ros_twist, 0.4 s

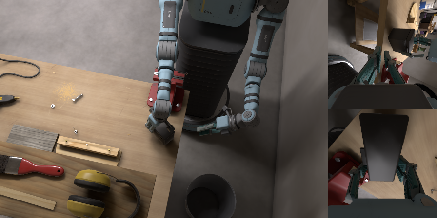R 540 -169 76, -8 -12 -99, 80 -59 1, 71. L 526 37 66, 18 -77 -61, 13 -59 79, 8. Camera 971 -56 1329, -37 -7 -93, -21 98 1

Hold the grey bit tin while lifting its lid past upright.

right_twist: {linear: {x: 0.002, y: 0.002, z: -0.002}, angular: {x: 0.03, y: -0.01, z: 0.02}}
right_gripper: {position: 0.082}
left_twist: {linear: {x: -0.001, y: -0.005, z: -0.001}, angular: {x: -0.01, y: -0.07, z: -0.05}}
left_gripper: {position: 0.009}
